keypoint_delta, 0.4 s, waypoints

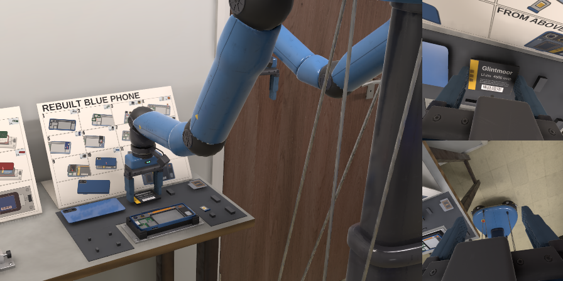R 157 509 1630, 0 100 0, 93 0 36, 94. L -170 741 1418, 0 100 0, 83 0 56, 78. Base. Camera 764, 1 37 93, 100 -3 0

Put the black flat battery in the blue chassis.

R500500500 L501490497496500499504500504 B500500500
